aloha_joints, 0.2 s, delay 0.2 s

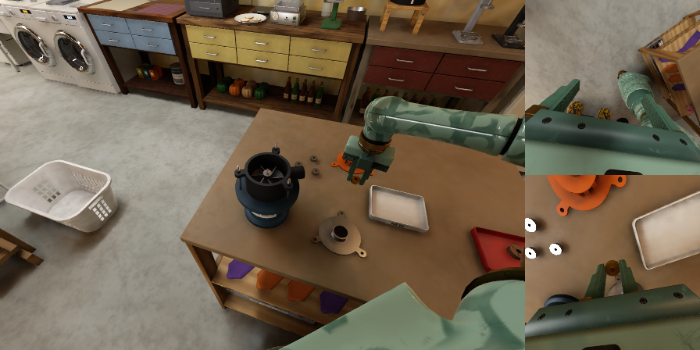R joints 58 75 -69 100 105 -92 -77, 410 -444 84, 1 -1 -100, -77 -64 0, 25. L joints 131 71 -107 104 154 -132 81, 404 401 358, 0 0 -100, 0 -100 0, 110. Torso joints 388. Base. Head -23 48. Camera 121 -31 573, 61 -26 -74, -39 -92 0
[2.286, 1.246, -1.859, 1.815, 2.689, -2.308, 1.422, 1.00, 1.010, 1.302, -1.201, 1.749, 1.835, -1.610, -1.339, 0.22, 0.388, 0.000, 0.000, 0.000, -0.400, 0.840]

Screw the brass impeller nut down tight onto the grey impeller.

[2.288, 1.246, -1.859, 1.813, 2.691, -2.311, 1.423, 1.00, 1.257, 1.230, -1.199, 1.889, 2.090, -1.965, -1.587, 0.00, 0.387, 0.000, 0.000, 0.000, -0.400, 0.840]
